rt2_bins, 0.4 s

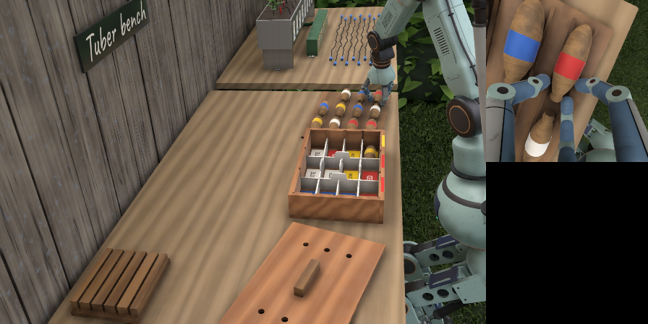R 284 -358 31, 3 -24 -97, -100 1 -4, 32, tips 0 -34 147, 18 11 147, -15 8 147. Base. Camera -30 1434 846, 38 -77 -50, -91 -40 -9

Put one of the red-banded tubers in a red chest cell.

0 128 128 128 128 128 128 235 128 137 129 126 126 128 132 126 128 128 128 128
